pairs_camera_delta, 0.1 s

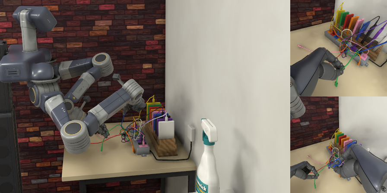R -83 61 1725, -44 64 63, 59 -32 74, 0, tips 15 37 124, 16 54 126, 6 46 63, -10 42 56, -22 42 51. L -184 181 1828, 63 77 -11, -34 14 -93, 0, tips 15 -40 125, 25 -46 124, 8 -48 125, -10 -40 58, -21 -40 53. Base. Camera 739, -1 -97 -26

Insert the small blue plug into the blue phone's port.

R: position x=+0 y=+0 z=+0 grip=+1 thumb thumb_x=+2 thumb_y=+12 thumb_z=-4 index index_x=+2 index_y=-13 index_z=-5 middle middle_x=+0 middle_y=+0 middle_z=+0 ring ring_x=+0 ring_y=+0 ring_z=+0 little little_x=+0 little_y=+0 little_z=+0 | L: position x=-10 y=+2 z=+1 rotation rx=+0.8 ry=-3.4 rz=+4.7 thumb thumb_x=+2 thumb_y=-19 thumb_z=-7 index index_x=-4 index_y=+7 index_z=-3 middle middle_x=-2 middle_y=+8 middle_z=-4 ring ring_x=+0 ring_y=-1 ring_z=-1 little little_x=+0 little_y=-1 little_z=-1 | base forward=+0 left=+0 turn_left=+0.0
